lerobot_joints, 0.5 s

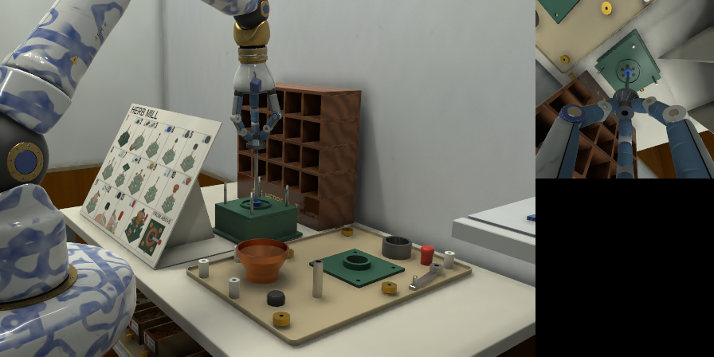R joints -22 34 -1 71 1 69 -97, 589 206 1048, 10 4 -99, -46 89 -1, 19, tips 0 -17 146, 15 10 146, -14 9 146. Torso joints 526. Base. Camera -52 -717 1219, 57 79 -23, 81 -59 1
{"j1.pos": -21.7, "j2.pos": 34.0, "j3.pos": -1.1, "j4.pos": 70.7, "j5.pos": 1.0, "j6.pos": 69.3, "j7.pos": -97.1, "grip.pos": 13, "thumb_x.pos": 0.0, "thumb_y.pos": -17.0, "thumb_z.pos": 146.2, "index_x.pos": 14.9, "index_y.pos": 9.6, "index_z.pos": 146.2, "middle_x.pos": -14.5, "middle_y.pos": 9.1, "middle_z.pos": 145.9, "t1.pos": 525.9, "forward.pos": 0.0, "left.pos": 0.0, "turn_left.pos": 0.0}

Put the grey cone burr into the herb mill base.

{"j1.pos": -21.6, "j2.pos": 34.4, "j3.pos": -0.9, "j4.pos": 72.3, "j5.pos": 0.9, "j6.pos": 67.2, "j7.pos": -97.2, "grip.pos": 3, "thumb_x.pos": 0.0, "thumb_y.pos": -8.5, "thumb_z.pos": 142.5, "index_x.pos": 3.2, "index_y.pos": 4.0, "index_z.pos": 140.2, "middle_x.pos": -4.5, "middle_y.pos": 3.8, "middle_z.pos": 140.9, "t1.pos": 526.0, "forward.pos": 0.0, "left.pos": 0.1, "turn_left.pos": 0.0}
